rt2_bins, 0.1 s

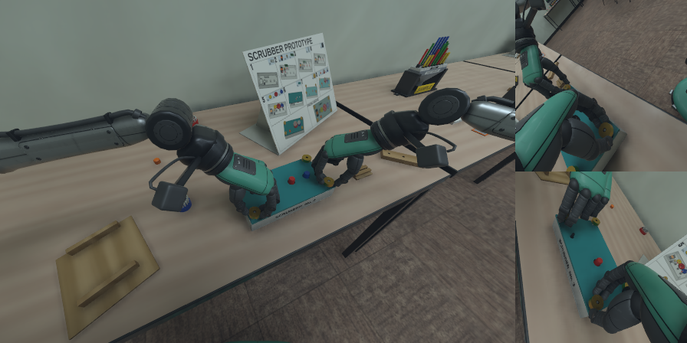R 519 -174 57, 0 0 -100, 38 92 0, 20, tips 15 27 125, 24 63 126, 6 63 126, -10 40 66, -21 39 59. L 434 7 57, -1 0 -100, -3 100 0, 20, tips 15 -29 125, 24 -65 125, 7 -63 126, -10 -40 66, -22 -39 59. Base. Head 0 26. Camera 244 0 370, 69 0 -72, 0 -100 0

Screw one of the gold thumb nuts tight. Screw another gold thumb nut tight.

0 128 128 126 128 128 117 249 129 135 125 127 125 126 128 125 127 128 128 127 129 128 126 128 128 126 128 128 116 250 129 124 126 128 130 127 128 131 127 128 128 127 128 128 128 128 128 128 128 128
